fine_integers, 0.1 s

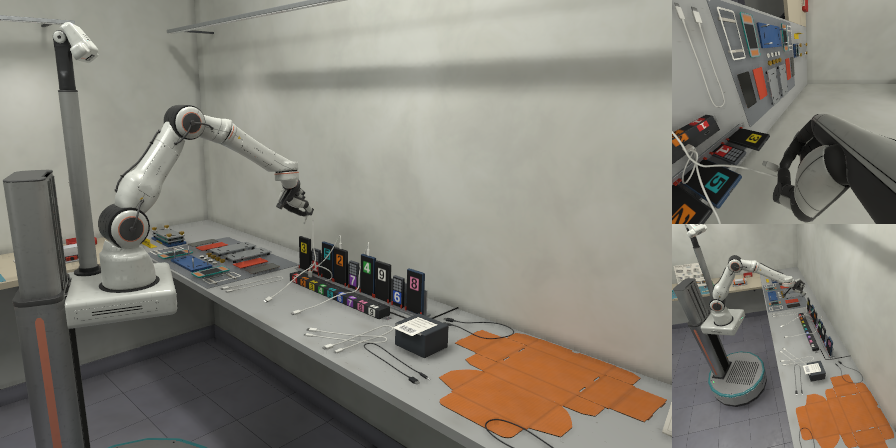R 732 359 1063, 73 19 -66, -36 92 -13, 0, tips 24 57 155, 27 75 157, 9 64 89, -14 61 79, -31 60 72. Base. Camera 106 -1652 1538, 34 91 -24, 94 -35 -1
73228,35892,106308,-4893,22388,438,0,2407,5681,15462,2659,7493,15743,919,6366,8944,-1427,6109,7940,-3117,5980,7216,0,0,0

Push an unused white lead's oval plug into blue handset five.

77204,38473,102509,-5013,21464,-222,0,2544,6515,15014,2842,6632,15199,919,6374,8944,-1448,6151,7910,-3056,5977,7214,1,-5,3
